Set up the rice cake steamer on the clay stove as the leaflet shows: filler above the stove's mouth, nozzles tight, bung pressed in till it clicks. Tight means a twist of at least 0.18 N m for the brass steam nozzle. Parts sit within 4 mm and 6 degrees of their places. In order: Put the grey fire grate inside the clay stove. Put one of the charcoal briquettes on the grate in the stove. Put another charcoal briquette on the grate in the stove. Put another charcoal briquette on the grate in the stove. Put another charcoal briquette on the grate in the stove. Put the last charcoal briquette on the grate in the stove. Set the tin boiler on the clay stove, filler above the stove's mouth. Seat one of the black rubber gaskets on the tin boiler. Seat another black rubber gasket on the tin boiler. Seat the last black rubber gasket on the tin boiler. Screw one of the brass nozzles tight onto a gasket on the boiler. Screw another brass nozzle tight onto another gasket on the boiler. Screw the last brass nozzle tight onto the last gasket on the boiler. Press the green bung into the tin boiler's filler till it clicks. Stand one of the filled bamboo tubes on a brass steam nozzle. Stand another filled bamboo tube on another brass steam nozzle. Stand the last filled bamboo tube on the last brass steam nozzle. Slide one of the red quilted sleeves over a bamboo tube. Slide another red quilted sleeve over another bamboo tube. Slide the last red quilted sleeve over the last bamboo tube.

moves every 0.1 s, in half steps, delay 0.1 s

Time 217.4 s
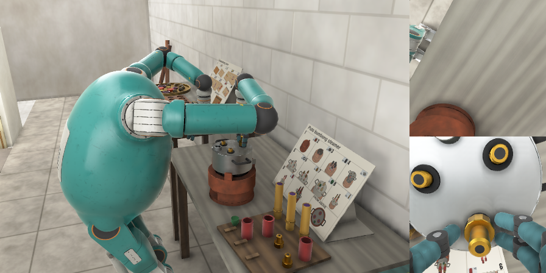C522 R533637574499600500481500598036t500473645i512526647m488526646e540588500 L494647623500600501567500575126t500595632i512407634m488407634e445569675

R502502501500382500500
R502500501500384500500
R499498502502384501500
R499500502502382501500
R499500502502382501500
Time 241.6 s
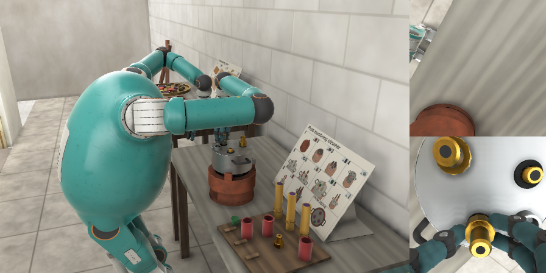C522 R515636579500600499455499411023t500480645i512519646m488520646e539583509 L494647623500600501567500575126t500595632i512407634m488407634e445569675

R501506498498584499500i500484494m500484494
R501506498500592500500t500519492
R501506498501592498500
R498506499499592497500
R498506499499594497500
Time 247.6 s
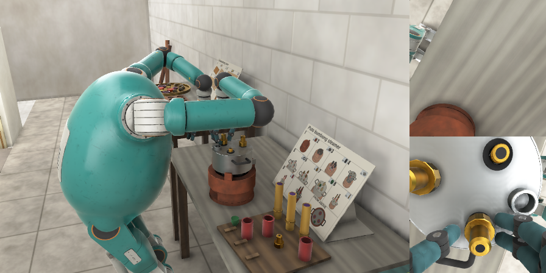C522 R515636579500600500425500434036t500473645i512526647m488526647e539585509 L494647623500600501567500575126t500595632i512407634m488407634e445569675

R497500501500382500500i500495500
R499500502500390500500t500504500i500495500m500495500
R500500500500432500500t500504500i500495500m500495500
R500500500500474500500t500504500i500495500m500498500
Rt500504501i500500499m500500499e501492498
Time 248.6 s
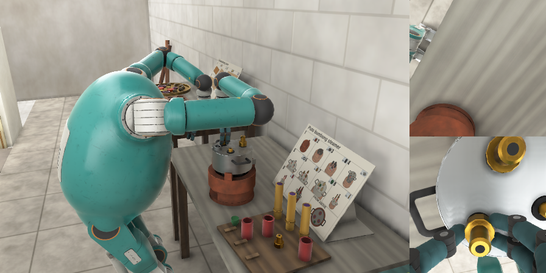C522 R514636579500600499512499401022t500480645i512519646m488519646e539584509 L494647623500600501567500575126t500595632i512407634m488407634e445569675

R502506501500572500500
R503508499500588500500
R503510499500592500500
R501510498500592500500
R501510498500592500500
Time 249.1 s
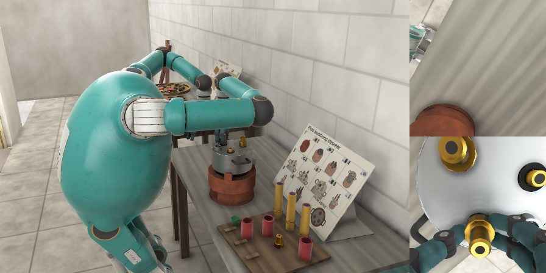C522 R515637579500600500453500411022t500480645i512519646m488519646e539586509 L494647623500600501567499575126t500595632i512407634m488407634e445569675

R501508498498592499500
R501508498498592499500
R501510498500592500500
R501508498500592500500
R501508498500592500500
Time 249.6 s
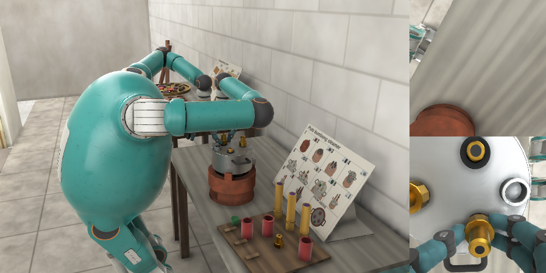C522 R515637579500600500403500476022t500480645i512519646m488519646e539587508 L494647623500600501567500575126t500595632i512407634m488407634e445569675

R501508498500592500500
R501508498500592500500
R499508497497592501500
R498508499497592501500
R498508499500592500500
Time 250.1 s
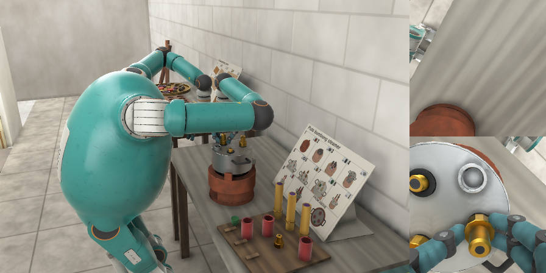C522 R515637579500600500418500557022t500480645i512519646m488519646e539589508 L494647623500600501567499575126t500595632i512407634m488407634e445569675

R498508499500592500500
R498508499498592499500
R500508500498592499500
R501508498500592500500
R499508497500592500500
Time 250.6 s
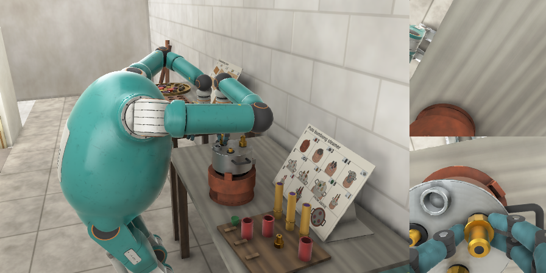C522 R514637579500600500488500599022t500480645i512518646m488518646e538591508 L494647623500600501567499575126t500595632i512407634m488407634e445569675

R498508499499592502500
R500508500499592502500
R500508500499592502500
R500508500498592499500
R500508500498592499500
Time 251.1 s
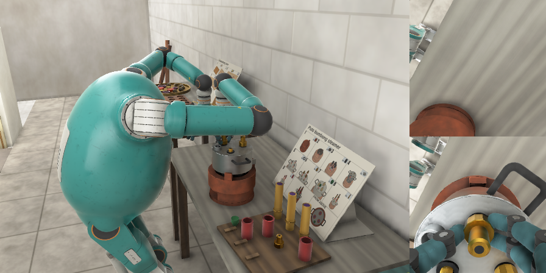C522 R514637579500600501566500575022t500480645i512519646m488518646e538593509 L494647623500600501567499575126t500595632i512407634m488407634e445569675

R500508500498592499500
R500510500499592502500
R500508500499592502500
R500508500500592500500
R500508500498592499500
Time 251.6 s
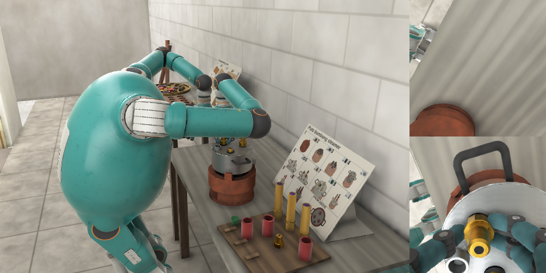C522 R514637579500600500600500501022t500480645i512519646m488518646e537596510 L494647623500600501567499575126t500595632i512407634m488407634e445569675

R500508500497592501500
R502508501499592502500
R500508500500576500500
R500508500500540500500
hold
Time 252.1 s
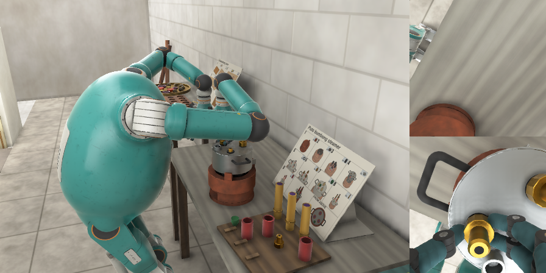C522 R514637579500600500570500429022t500480645i512519646m488518646e536599511 L494647623500600501567499575126t500595632i512407634m488407634e445569675

hold
Rt500517493i500488496m500487496e503494499
R500506500t500507498i500495499m500495499
R500504500t500499500i500501500m500501500e504484495
R500502500500492500500t500498500i500502500m500502500e507470494
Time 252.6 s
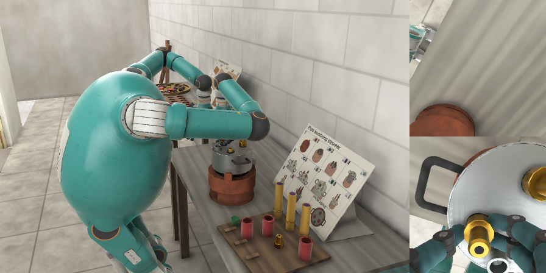C522 R514637579500600500567500426023t500479645i512519646m488519646e537598510 L494647623500600501567500575126t500595632i512407634m488407634e445569675

R501502498500452500500t500497500i500503500m500503500e509456493
R499500497499408502500t500496500i500504500m500503500
R499498497499388502500t500495500i500505500m500505500
R498500499502384501500t500497500i500503500
R500500500502382501500i500502500
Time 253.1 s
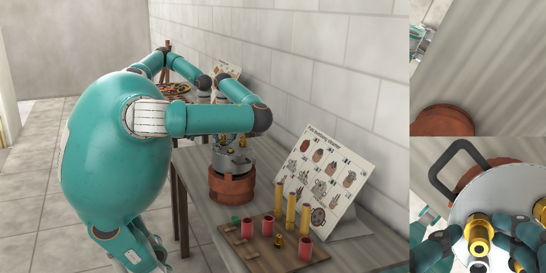C522 R514637579500600499596500472033t500474645i512524646m488523647e538591509 L494647623500600501567499575126t500595632i512407634m488407634e445569675

R501500498500382500500
R501500498500382500500e502488496
R501500498499382502500
R502500501499382502500
R502502501502384501500
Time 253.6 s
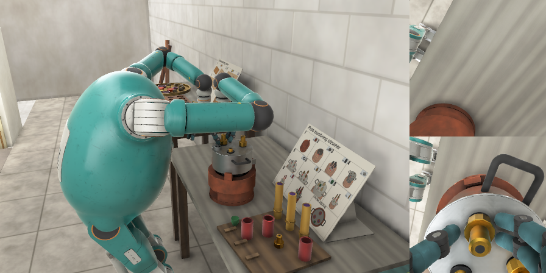C522 R514637579500600499569500573036t500473645i512526646m488526647e538589509 L494647623500600501567499575126t500595632i512407634m488407634e445569675

R500500500502384501500
R501500498500382500500
R500500500500382500500
R502500501500382500500
R502500501500382500500
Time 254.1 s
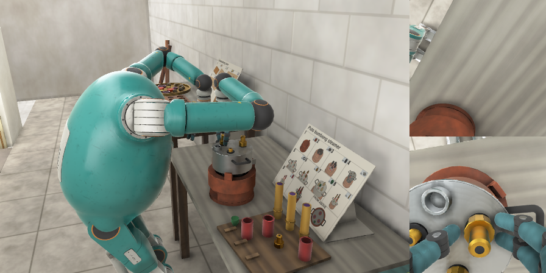C522 R514637579500600500468500595036t500473645i512526646m488526647e539588508 L494647623500600501567499575126t500595632i512407634m488407634e445569675

R502500501500382500500e500490500
R500502500500384500500
R499500502500384500500
R499500502499382502500
R499500502499382502500
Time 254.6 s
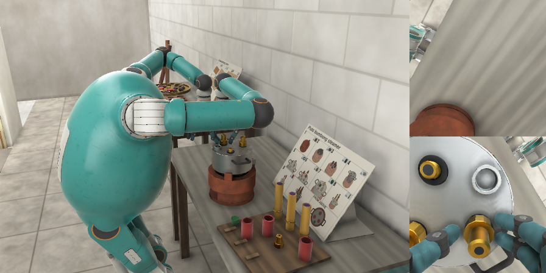C522 R514637579500600500401500516036t500473645i512526646m488526647e539587508 L494647623500600501567499575126t500595632i512407634m488407634e445569675

R500500500502382501500
R500500500502382501500
R500500500500382500500
R499500502500382500500t500504500i500496500m500496500
R499500502500384500500t500505500m500495500e502490501
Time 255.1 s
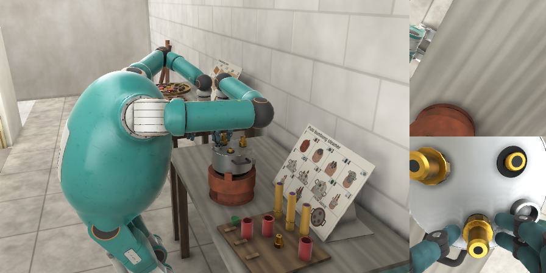C522 R514637579500600499441499419036t500473645i512526646m488526647e539587508 L494647623500600501567500575126t500595632i512407634m488407634e445569675

R500500500502392501500i500496500m500495500
R498500499500430500500t500505500i500496500m500495500
R498500499500474500500t500499500i500496500m500495500
Rt500499500i500496500m500495500
Rt500504499i500498500m500497499
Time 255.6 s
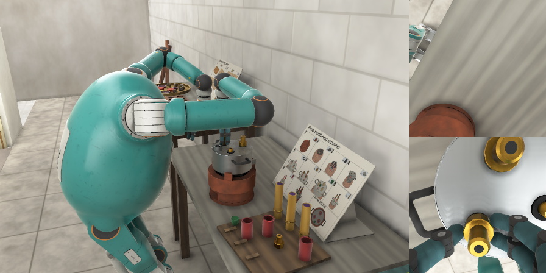C522 R514637579500600499511499401026t500477646i512521646m488520647e539585509 L494647623500600501567499575126t500595632i512407634m488407634e445569675

Rt500514496i500493498m500493497
Rt500521492i500487495m500486494
R500502500500506500500t500522491i500484494m500484494
R500504500500538500500i500484494m500483494
R500506500500572500500
